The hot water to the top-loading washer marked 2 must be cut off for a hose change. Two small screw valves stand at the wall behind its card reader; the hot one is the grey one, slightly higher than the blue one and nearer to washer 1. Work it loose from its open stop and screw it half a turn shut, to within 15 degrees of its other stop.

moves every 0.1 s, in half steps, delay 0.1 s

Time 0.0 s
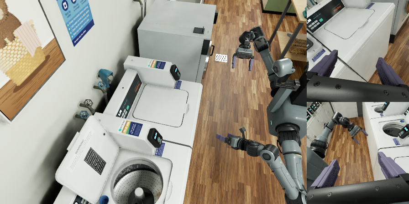C550 R639713500480552417402496522094e707729588 L606781418451552570586543529094e682783321

hold
R500498500 L500498500
R500492500e500492500 L500492500e500492500
R500482500e500482500 L500482500e500482500
R500474500e500472500 L500474500e500472500
R500466500e500466500 L500468500e500466500
R500460500e500460500 L500460500e500460500
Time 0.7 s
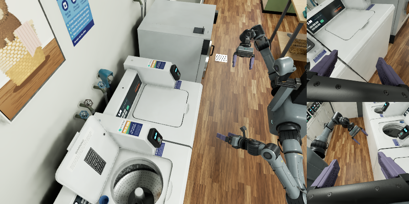C550 R639710500480552417402496522094e707725588 L606777418451552569586543529094e682779321

R500452500e500454498 L500452500e498456500
R500448500e501452496 L500448500e496452501
R500452500e501454496 L500452500e498454500
R500458500e500460498 L500458500e500460500
R500464500e500464502 L500464500e500464500
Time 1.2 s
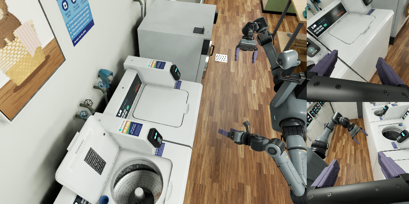C550 R639695500480552417402496522094e707710587 L606763418451552569586543529094e682765321

R500464500e500462502 L500464500e500462500
R500460500e500460500 L500460500e500460500
R500460500e500462500 L500460500e500460500
R500464500e500462500 L500462500e500462500
R500464500e500464502 L500464500e500464500
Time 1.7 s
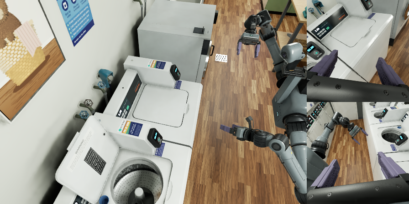C550 R639686500479552417402496522094e707702587 L606753418451552569586543529094e682756321

R500460500e500460500 L500460500e500460500
R500460500e500460500 L500460500e500460500
R500462500e500462500 L500462500e500462500
R500464500e500464500 L500464500e500462500
R500464500e500464500 L500464500e500464500
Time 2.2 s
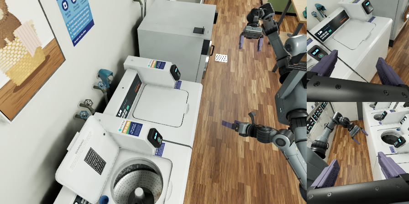C550 R639675500480552417402496522094e707691587 L606742418451552569586543529094e682745321

R500464500e500464500 L500464500e500464500
R500464500e500464500 L500464500e500464500
R500464500e500464502 L500466500e500464500
R500460500e500460500 L500460500e500460500
R500458500e500460500 L500458500e500460500
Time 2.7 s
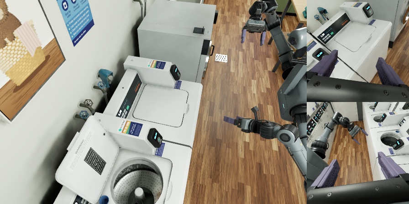C550 R639664500480552417402496522094e707678588 L606731418451552569586543528094e682733321

R500462500e500460500 L500462500e500460500
R500462500e500462500 L500462500e500460500
R500462500e500462500 L500462500e500462500
R500460500e500462500 L500462500e500462500
R500460500e500460500 L500462500e500462500
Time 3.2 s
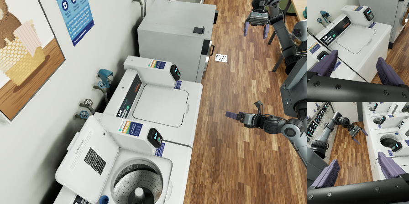C550 R639654500480552417402496522094e707670587 L606721418451552569586543528094e682724321

R500462500e500462502 L500462500e500462500
R500468500e499466504 L500468500e502464500
R500476500e501472506 L500476500e504470499
R500486500e501482504 L500484500e502480500
R500494500 L500492500
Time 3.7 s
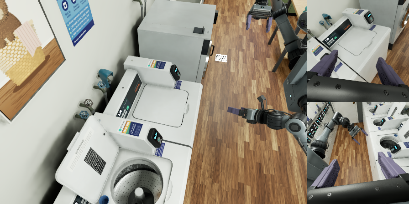C550 R639644500480552417402496522094e707659588 L606712418451552569586543529094e682713321

hold
hold
hold
hold
E494505
E473524
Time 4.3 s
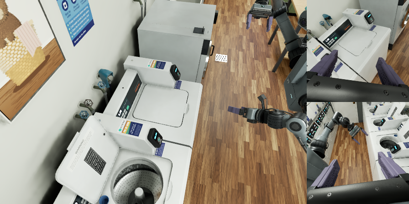C550 R639644500480552417402496522094e707659588 L606711418451552569586543529094e682713321

E443551
E418574
E410581
E424568
E453542
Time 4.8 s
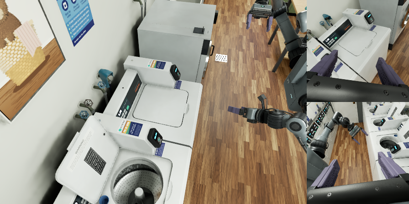C550 R639644500479552417402496522094e707659588 L606711418451552569586543529094e682713321

hold
hold
hold
hold
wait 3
B503502500
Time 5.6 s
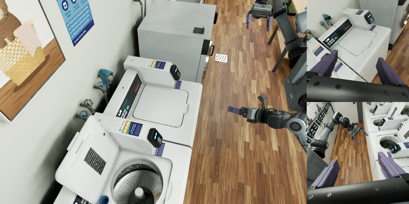C550 R639643500480552417402496522094e707659588 L606711418451552569586543529094e682713321

B508506500
B514510500
B518513500
B523516500
B527520500
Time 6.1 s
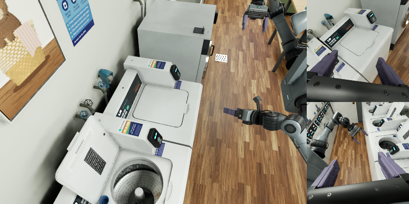C550 R630644496480552417402496522094e698659585 L597711415451552569586543529094e673713318

B532523501
B536525501
B540528500
B543531500
B546533501
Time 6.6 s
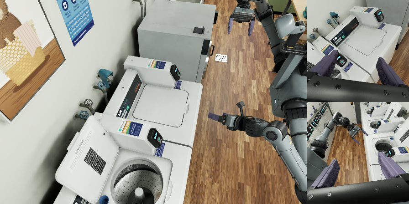C550 R608643489480552417402496521094e679659578 L576711407451552569586543529094e655713312

B549535501
B551537500
B553538500
B555539500
B557541501
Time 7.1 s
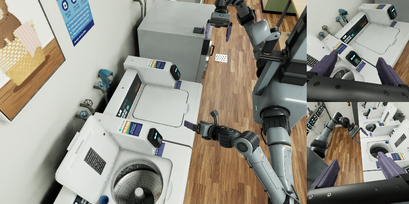C550 R572644475480552417402496521094e640659564 L539711393450552569586543529094e616713297

B558541501
B558541501
B558541500
B558542500
B557541501
